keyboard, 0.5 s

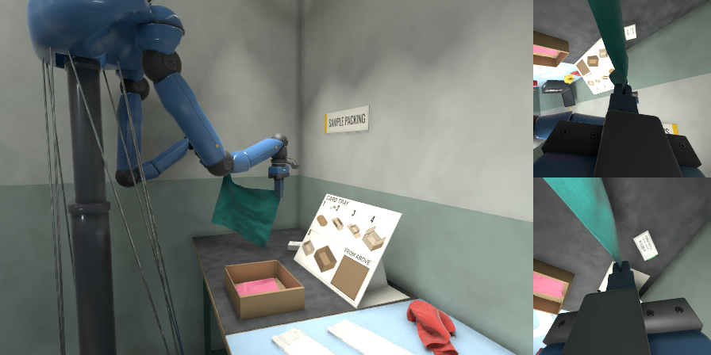R 52 206 1353, 0 100 3, 55 -3 84, 2. L -183 113 1445, 76 61 -23, 50 -30 81, 3. Base. Camera 462, 0 10 100, 100 1 0

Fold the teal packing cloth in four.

R> r23 s1 k7 q9 l13 L> a18 f32 s9 k9 q9 j5
